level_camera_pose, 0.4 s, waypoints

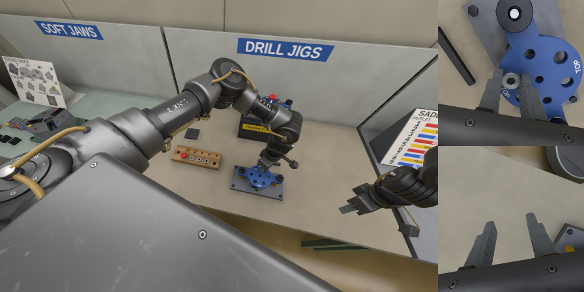R 457 541 127, 1 100 0, -95 1 -32, 40. L 215 617 315, 0 100 0, -76 0 -65, 22. Base. Head 28 54. Camera 711, 0 81 59, 100 0 0
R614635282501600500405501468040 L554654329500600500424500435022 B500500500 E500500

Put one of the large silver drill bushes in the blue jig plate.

L554654329500600500424500435037
